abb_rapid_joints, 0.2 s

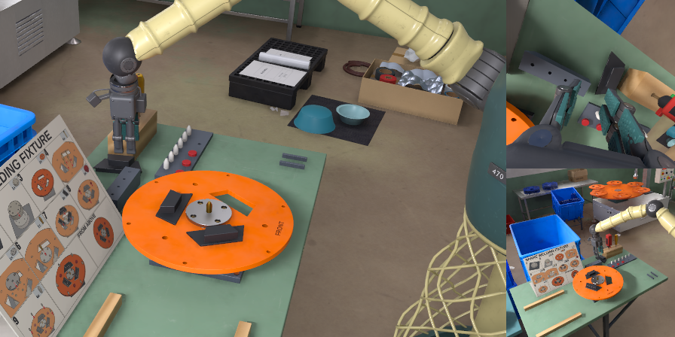R joints 127 31 10 69 -38 -64 28, 866 -550 126, -7 -12 -99, -45 -88 14, 44. Torso joints 578. Base. Camera 1308 813 911, -44 -74 -51, -88 46 9
MoveAbsJ [127.0,30.6,9.8,69.0,-38.3,-63.8,28.1], vmax, fine, tool0;
g_MoveTo 43.8;
Set_torso [577.7];
Set_base [0.0,0.0,0.0];

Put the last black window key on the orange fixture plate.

MoveAbsJ [123.2,32.1,10.0,63.4,-39.3,-64.7,26.6], vmax, fine, tool0;
Set_torso [579.0];
Set_base [-0.2,0.0,0.0];
